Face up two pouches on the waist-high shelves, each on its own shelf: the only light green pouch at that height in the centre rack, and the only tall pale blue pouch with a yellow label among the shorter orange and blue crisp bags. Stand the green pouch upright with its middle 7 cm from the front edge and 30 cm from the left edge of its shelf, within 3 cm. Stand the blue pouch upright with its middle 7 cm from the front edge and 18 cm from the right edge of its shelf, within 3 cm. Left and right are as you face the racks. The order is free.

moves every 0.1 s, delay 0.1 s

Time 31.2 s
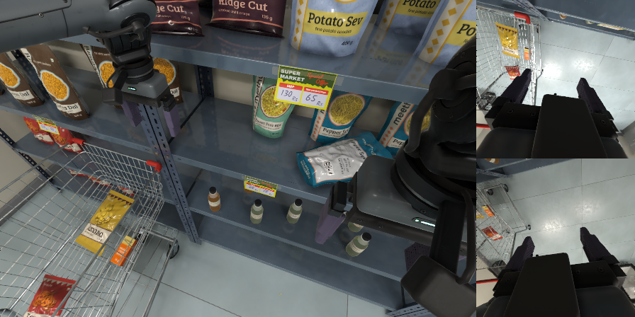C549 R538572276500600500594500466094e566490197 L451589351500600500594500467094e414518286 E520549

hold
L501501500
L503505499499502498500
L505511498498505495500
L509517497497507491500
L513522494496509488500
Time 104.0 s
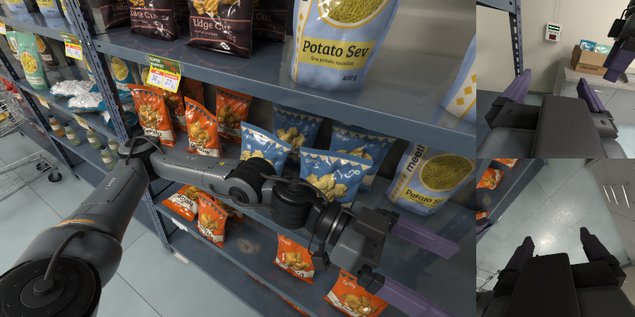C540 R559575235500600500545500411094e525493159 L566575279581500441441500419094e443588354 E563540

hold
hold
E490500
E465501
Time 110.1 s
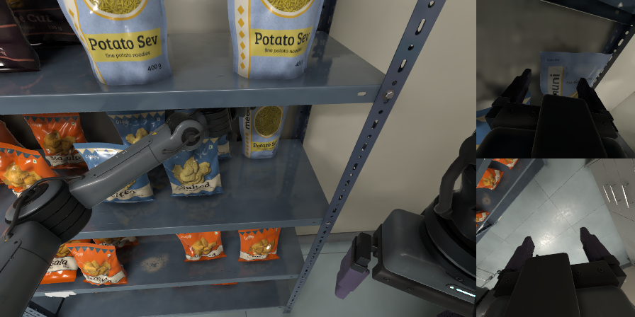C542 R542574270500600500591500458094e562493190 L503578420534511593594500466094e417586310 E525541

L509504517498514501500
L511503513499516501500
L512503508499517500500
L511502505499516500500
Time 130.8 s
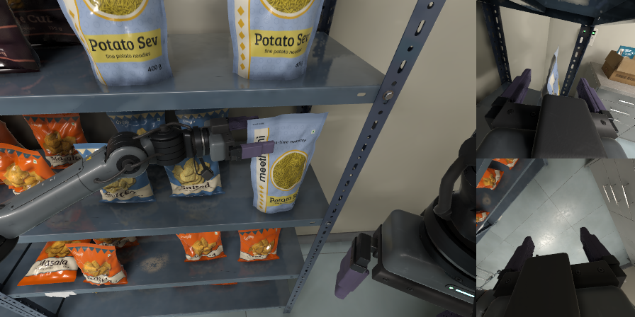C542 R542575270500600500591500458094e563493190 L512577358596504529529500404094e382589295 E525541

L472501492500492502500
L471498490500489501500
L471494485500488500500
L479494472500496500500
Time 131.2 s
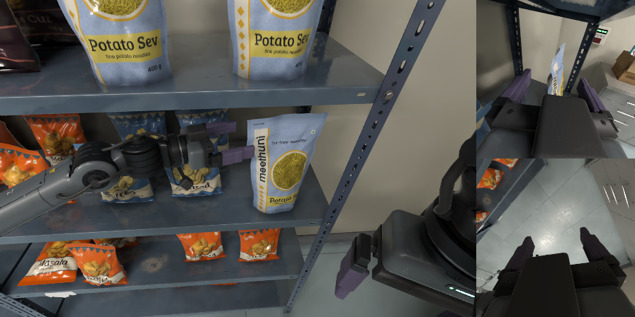C542 R542575271500600500591500458094e563493190 L499576354590506543543500410094e370584285 E525541

L488498458500505500500
L494499450500511500500
L497500447500513500500
L498500452500513500500
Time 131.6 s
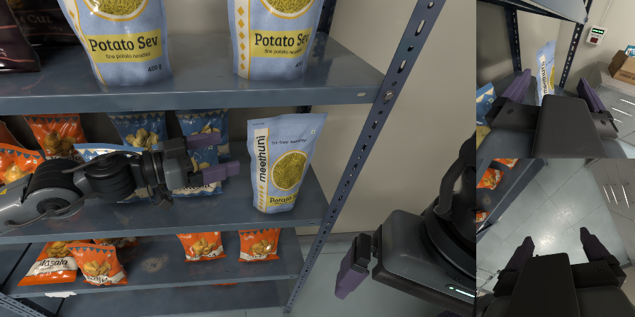C542 R542575270500600500591500458094e563493190 L494575338592506538538500408094e362579277 E525541

L498500462500511500500
L499500479500506500500
L500500493
hold
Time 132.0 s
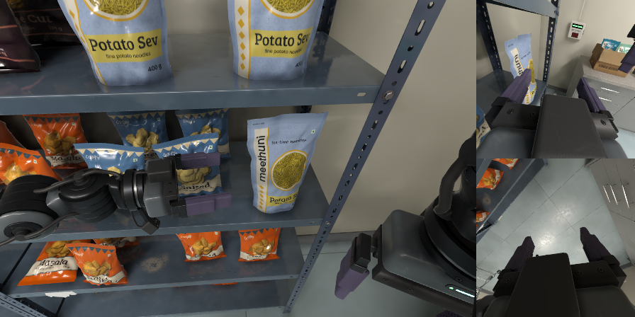C542 R542575270500600500591500458094e563493190 L493575322597506525525500403094e358575270 E525541

hold
hold
hold
hold
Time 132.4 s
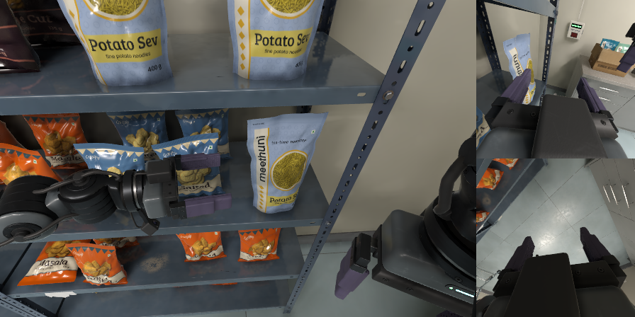C542 R542575270500600500591500458094e563493190 L493575322597506524524500403094e358575270 E525541

hold
hold
hold
hold
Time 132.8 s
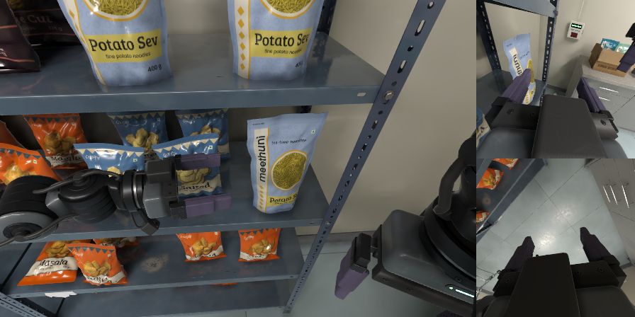C542 R542575270500600500591500458094e563493190 L493575322597506524524500403094e358575270 E525541

done
